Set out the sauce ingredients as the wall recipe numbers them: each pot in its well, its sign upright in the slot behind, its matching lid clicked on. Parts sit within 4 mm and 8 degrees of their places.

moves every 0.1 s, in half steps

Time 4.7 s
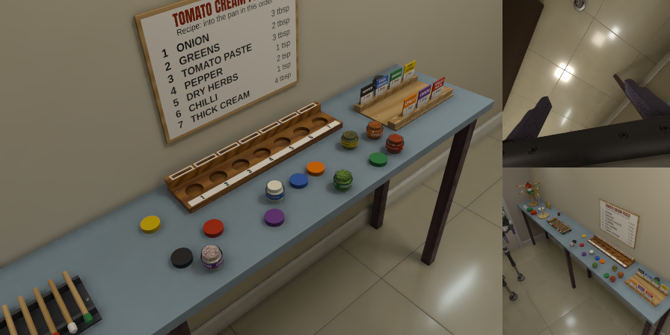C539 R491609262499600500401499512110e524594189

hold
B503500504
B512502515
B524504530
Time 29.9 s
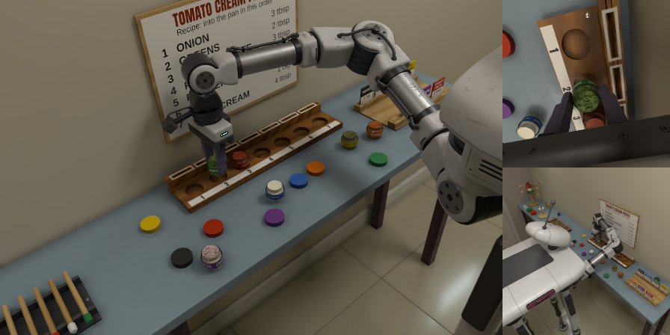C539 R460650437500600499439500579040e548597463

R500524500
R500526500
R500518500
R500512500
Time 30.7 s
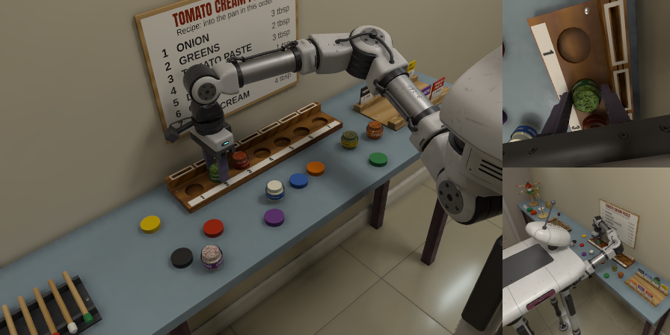C539 R460656437500600499440500580044e547600464

hold
R500500500
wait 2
R500490500
R500478500
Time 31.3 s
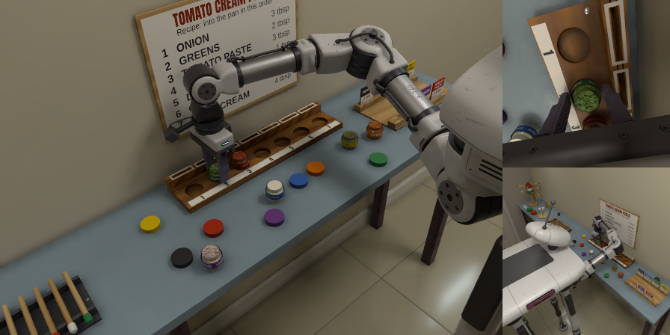C539 R460655437500600499440500580048e548600464

R500466500
R500462497500498500510
R500460482500492500500e496474486
R502462459500484500500e490476484
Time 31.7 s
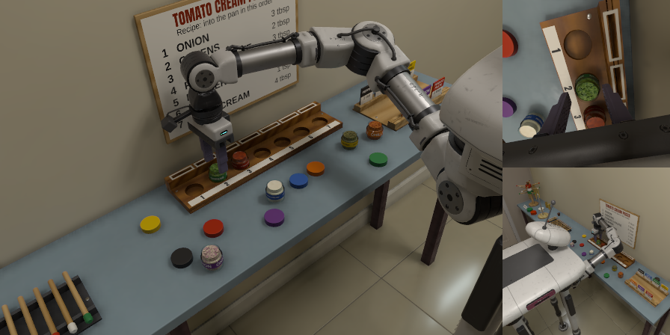C539 R460648436500600499438500578048e547596462

R501472429500474500500e480484483
R501488408500466500500e471492482
R502498398500462500500
R504502399500462500500
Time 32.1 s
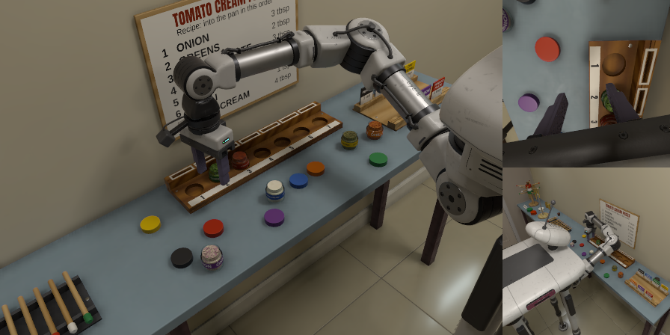C539 R461644418500600499422500562058e542594458

R502506401500462500500
R502506401500462500500
R502506398500462500500
R503506396500464500500e444524469
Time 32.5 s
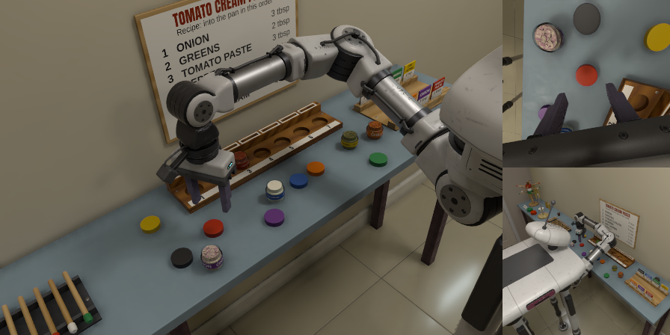C539 R461645397500600500408500539058e533595453

R502510401500470500500e441530467
R503514409498476499500e448522465
R502516435500486500500e466508472
R502518462e482504484
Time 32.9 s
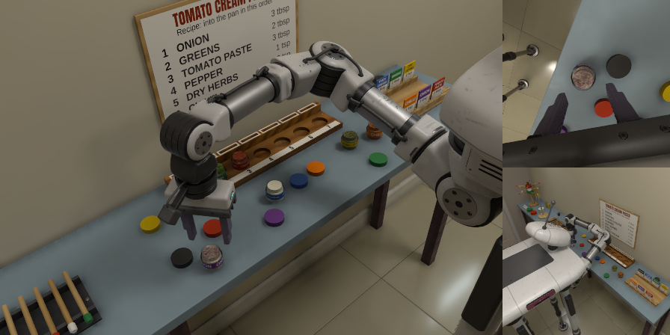C539 R462648379500600500402500522058e522599446

R500512484
hold
hold
hold
hold
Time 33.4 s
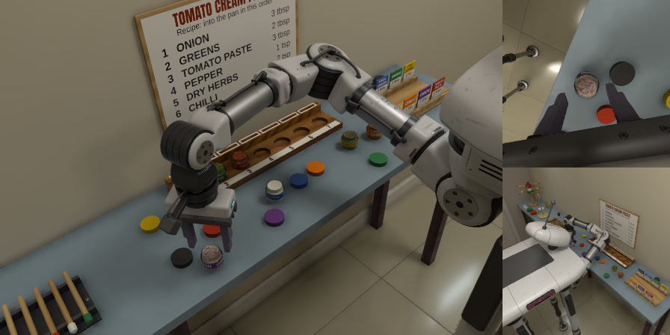C539 R462649377500600500402500522058e522599445

hold
R498516499
R497532497
R497538497498500499500
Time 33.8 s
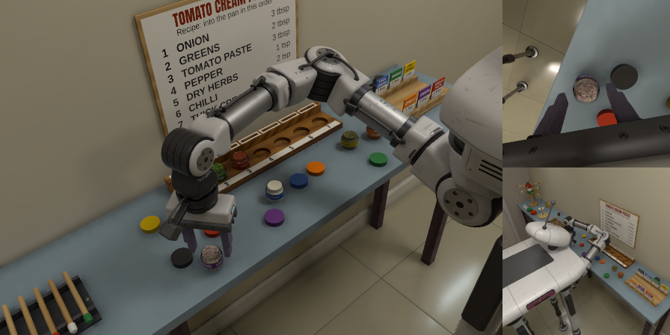C539 R462653376500600500402500522058e521601445

R498534499498500499460
R500524500499500502460
R500512500500500500460
R500504500500500500500
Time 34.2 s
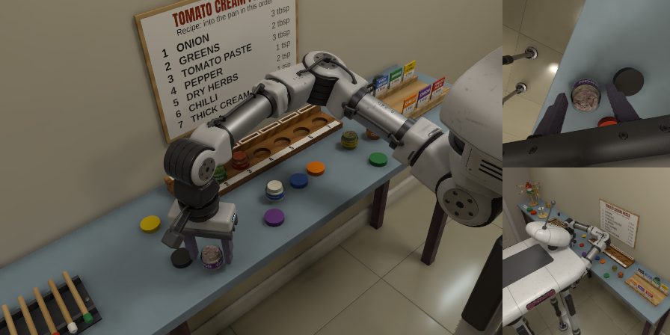C539 R462658376500600499402501522055e520604446

hold
R500500500500500500460
R500500500500500500490
R500500500500500500490
R500500500500500500490
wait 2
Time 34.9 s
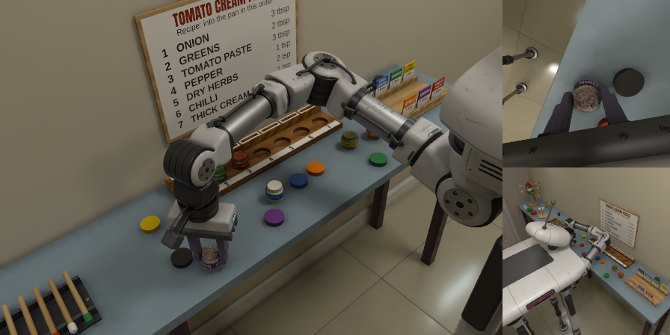C539 R461658376500600499402500522040e520604446

R500494500
R499486502
R499468507500506500500e508476497
R495456517500514500500e513470498
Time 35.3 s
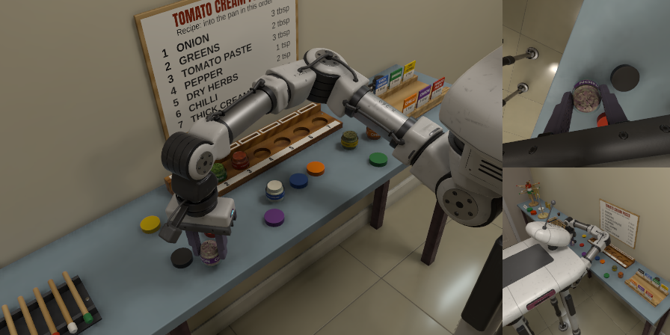C539 R461654377500600499403501525040e521602446

R490454539500522500500
R482462559500528500500
R479476578500534500500
R477486586502538501500
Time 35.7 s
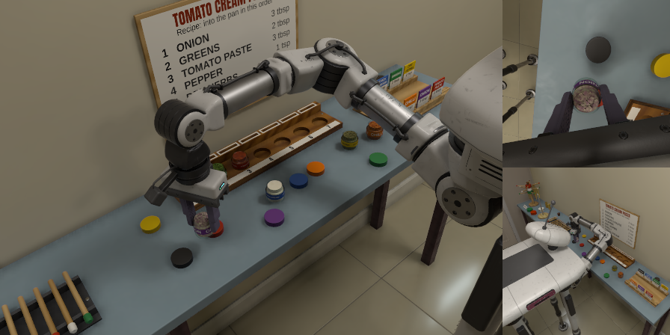C539 R458647390500600499411501545040e526599449

R474496589502538501500
R474500589500538500500e524496518
R475502592500540500500e522496517
R473502594500538500500e519500514
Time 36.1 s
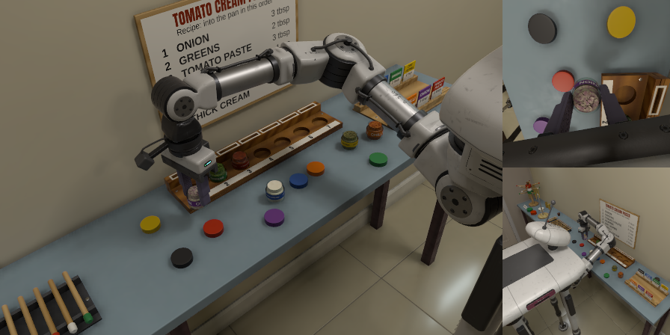C539 R452646409500600499427500568040e531598453

R473506594500534500500e512508513
R474510589501528498500e509510511
R483514565502518501500
R490516539502506501500
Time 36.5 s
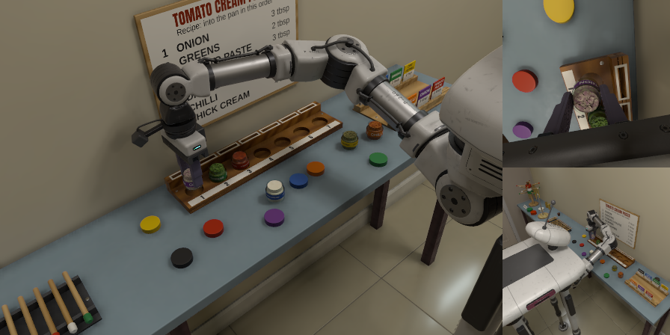C539 R448648424500600499439501579040e533600456

R495510517
hold
hold
hold
R500512497
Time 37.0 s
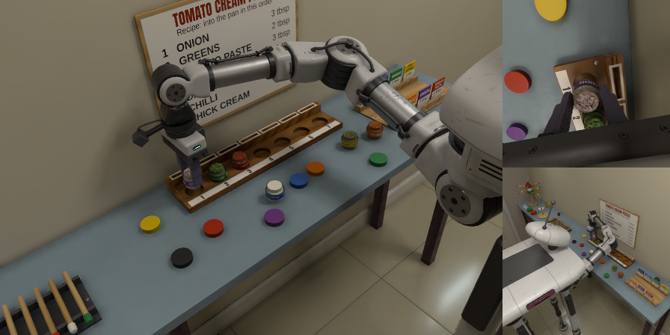C539 R447650427499600499439500579040e533601456

R500524497
R498526499
R500518500
R501514498
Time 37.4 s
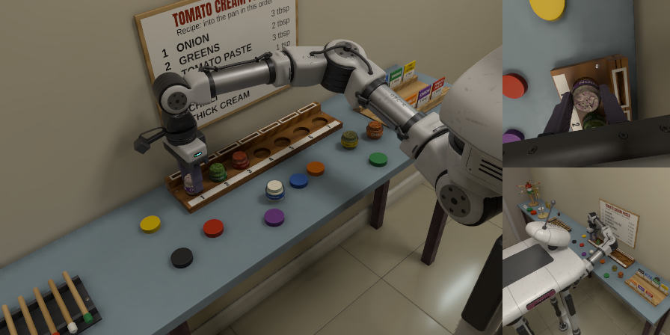C539 R447654426499600499439500579040e533604457

R500512500500500500510
R500506500500500500508
hold
R500500500
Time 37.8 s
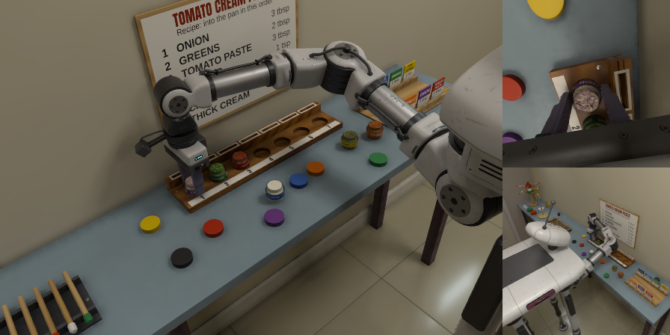C539 R447656426499600499439500579048e533604457

hold
hold
R500490500
R500478500
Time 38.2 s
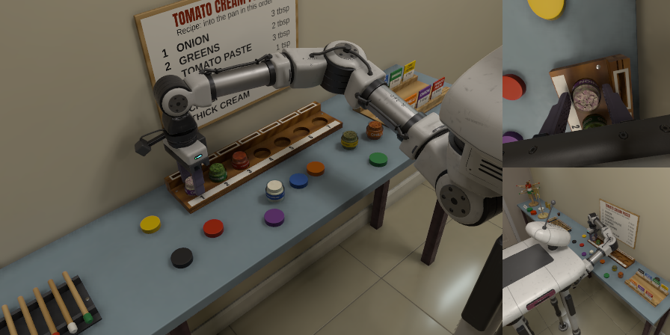C539 R447655426499600499439500579048e533604457

R500466500e499480492
R503462500500500500510e502476491
R517460499500494500500
R537462495500486500500
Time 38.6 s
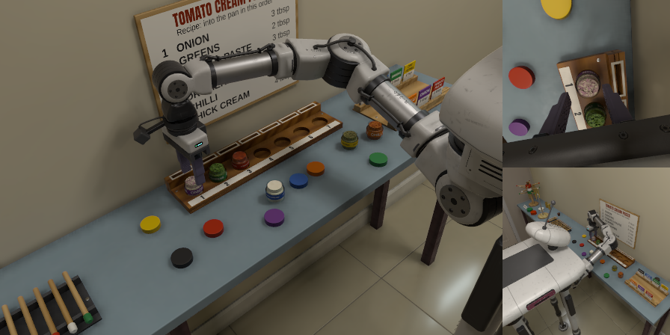C539 R450647426499600499437500577055e534600456

R563474492500476500500
R586486490500470500500
R597498490500466500500
R598504488498464499500e574498534
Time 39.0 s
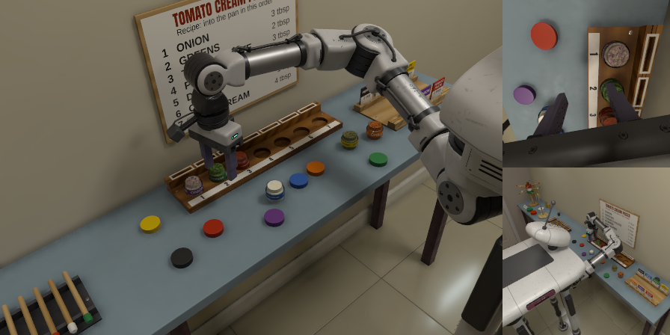C539 R467645424499600500421499562058e547598463

R600508487500464497500
R600508487500464497500
R596512488498470499500
R584516489498476499500
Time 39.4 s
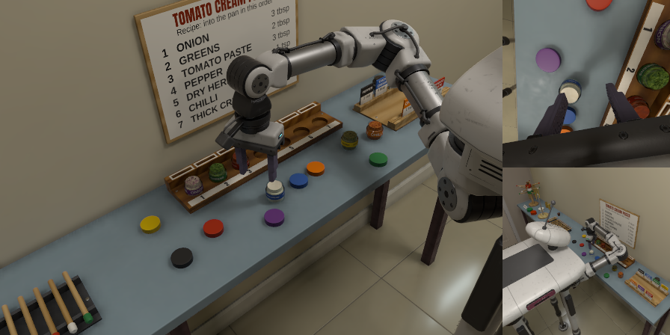C539 R487647422500600500409500542058e562600469

R560518492500486500500
R534518495
R514512499
hold
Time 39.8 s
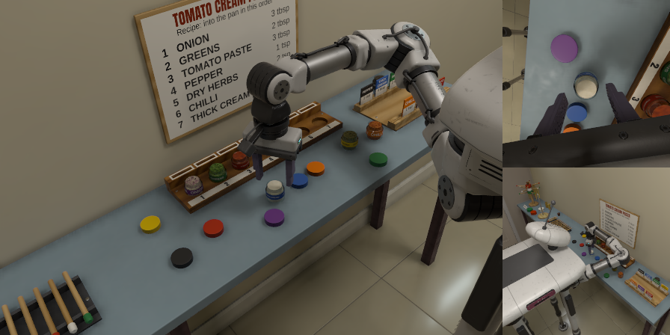C539 R494650421500600500408500538058e569602471

hold
hold
R498516499
R497532497
R498538499
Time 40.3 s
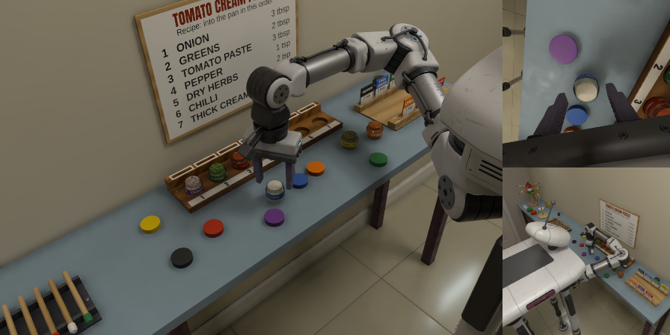C539 R493652421500600500408500538058e568604471

R500534500500500500460e500508503
R501522498498500499460
R500512500500500500460
hold
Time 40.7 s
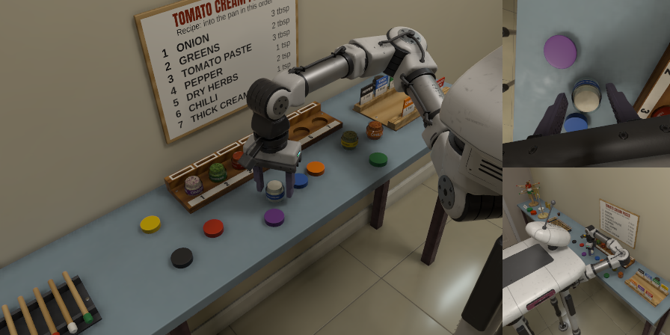C539 R493658420500600499408501538058e568605472

hold
R500500500500500500460
R500500500500500500490
R500500500500500500490
R500500500500500500490
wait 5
R500494500
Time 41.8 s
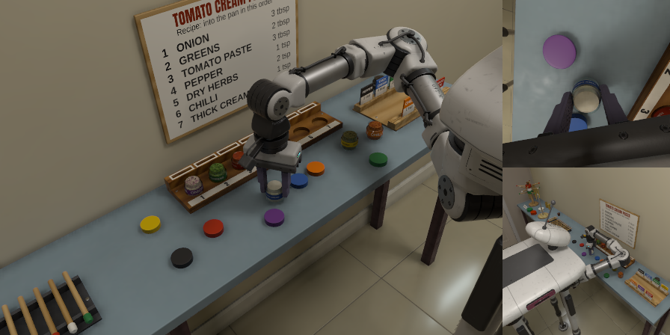C539 R493658421500600500408500538040e568605472

R500486500
R503470505500504500500
R507458514500508500500
R515456532500510500500
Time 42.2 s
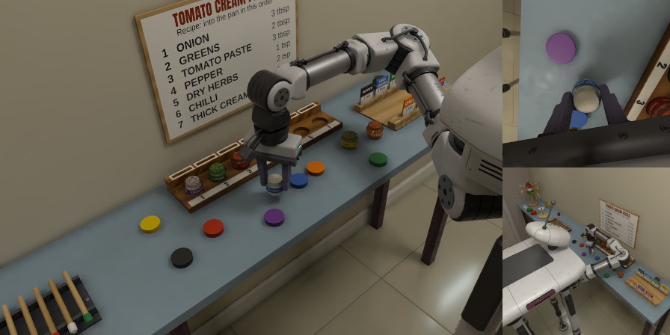C539 R494653422500600499409500541040e570603471

R524462551500512500500
R534474573499518499500
R541484587500522500500
R546494593500522500500e582506501
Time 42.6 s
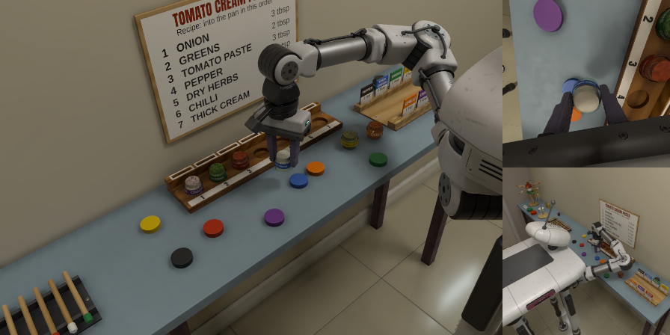C539 R499647433500600499413501550040e583603473

R547498595501522498500
R546502596501524498500
R544502595500524500500
R546500593500524500500
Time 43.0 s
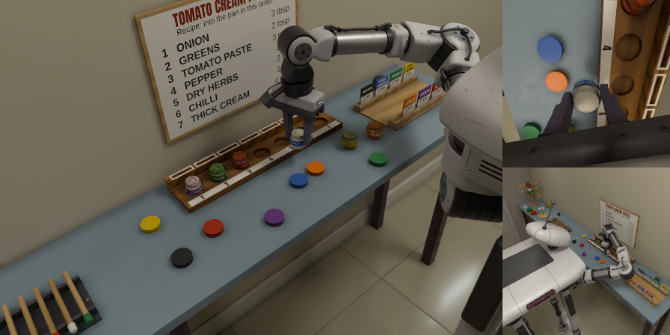C539 R510647456500600499424501565040e598606472

R546500593501522498500
R546500593501522498500e549506490
R546502593500520500500e545504489
R542506588501516501500
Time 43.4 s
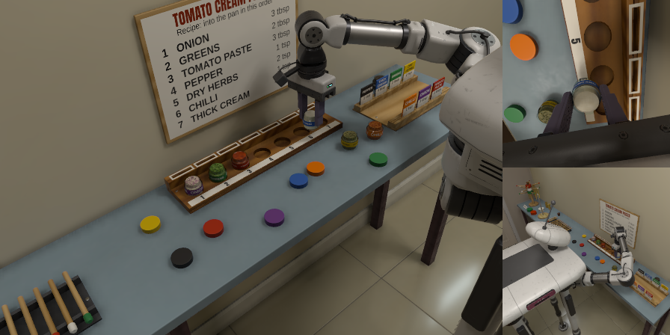C539 R519647475500600499435501576040e608608470

R538510578502510501500
R526512555501506498500
R515514532
R505510512
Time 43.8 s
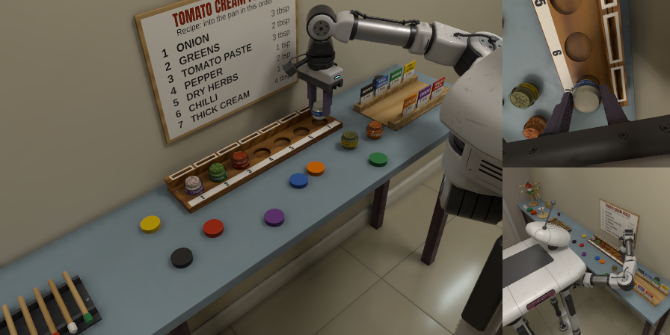C539 R525650488500600499439501580040e612611469

hold
hold
hold
R498512499
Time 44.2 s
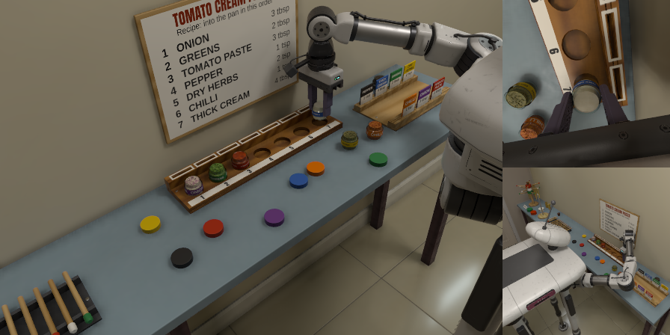C539 R526650488500600499439501579040e612611469

R498524499
R500526500
R500520500
R500514500
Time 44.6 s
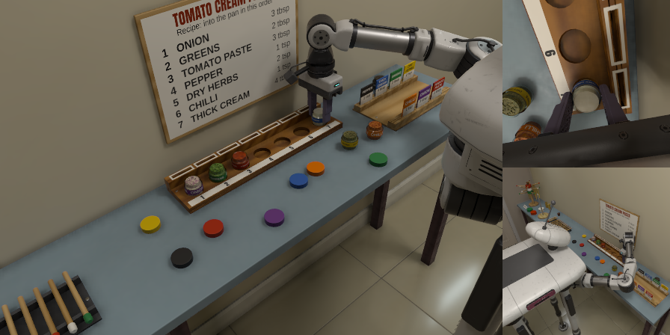C539 R525655488500600499439501579040e613614470

R500512500502500501510
R500506500502500501508
hold
hold
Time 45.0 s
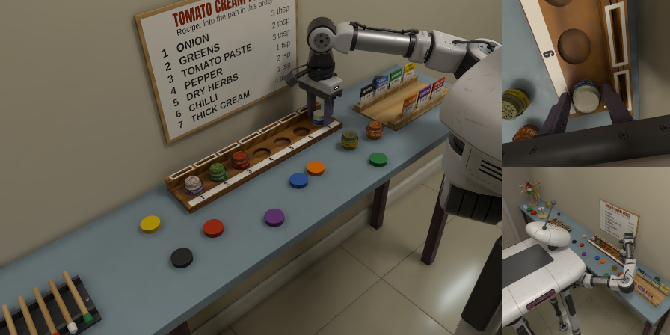C539 R525656488500600500439500579048e613615470

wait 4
R500490500
R500478500e500484497
R500466500e498478496
R502462501500498500510e500476494
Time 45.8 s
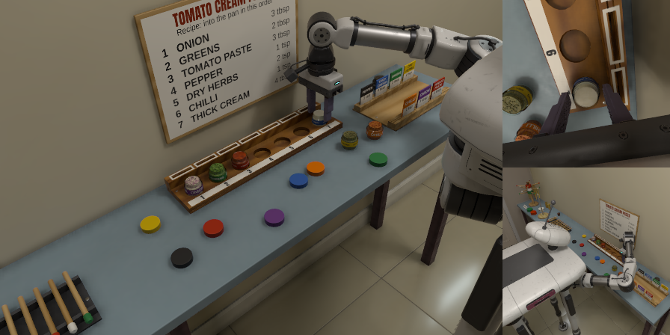C539 R525652488500600500439500580048e613612469

R507456504500488500500e501464490
R515450513501478498500e506452484
R527454524503470500500e515464483
R538466533503468500500
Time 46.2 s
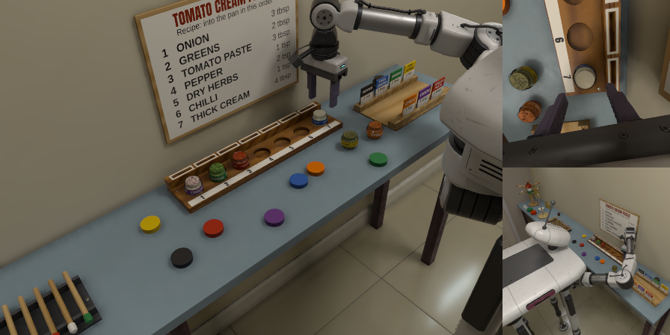C539 R528643491500600501429499570058e614604467

R544480541503466500500
R547488544504464498500
R548494542504462498500e526502488
R548498542504462498500e531484480
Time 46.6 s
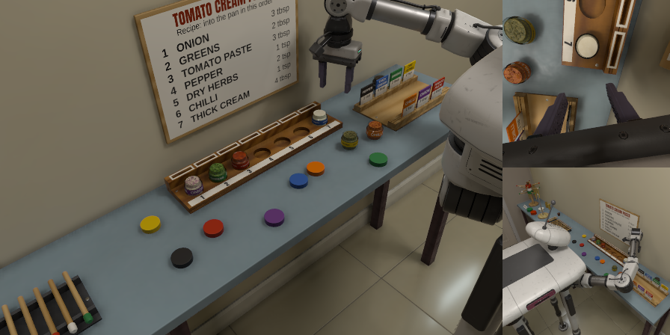C539 R538639499499600504413498550058e620606465

R548500542504462498500e530488481
R545500543506462500500e523502489
R544502541506462500500e524514491
R544502541504462498500e522518493
